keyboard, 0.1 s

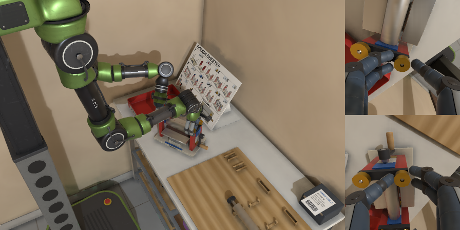R 90 1070 1029, -1 100 -1, -51 -2 -86, 24, tips 0 -21 146, 12 19 146, -12 21 147. L -59 1070 1122, 1 100 0, -33 1 -94, 28, tips 0 23 145, 12 -23 146, -12 -22 146. Base. Camera 1223, 0 69 73, 100 0 0

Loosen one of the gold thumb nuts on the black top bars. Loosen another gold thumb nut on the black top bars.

R> x4 thumb 0 -3 -1 index 0 -3 0 middle 0 -1 0 L> d1 x7 thumb 0 -1 0 index 0 1 0
